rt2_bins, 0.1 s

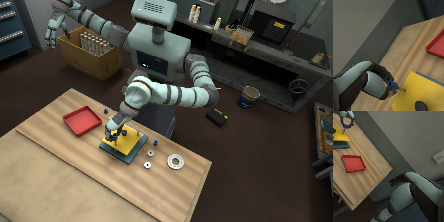R 438 -316 265, 0 0 -100, 100 0 0, 81, tips 13 -10 103, 18 89 104, 3 90 105. L 674 84 142, 0 0 -100, -93 38 0, 11, tips 13 -27 104, 20 -51 105, 6 -52 105. Base. Camera 1004 312 740, -66 -13 -74, -36 92 16

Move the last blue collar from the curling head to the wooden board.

0 128 128 128 128 128 128 0 128 128 128 128 128 128 128 128 128 126 119 136 128 128 128 255 128 128 128 128 128 128 128 128 128 128 128 128
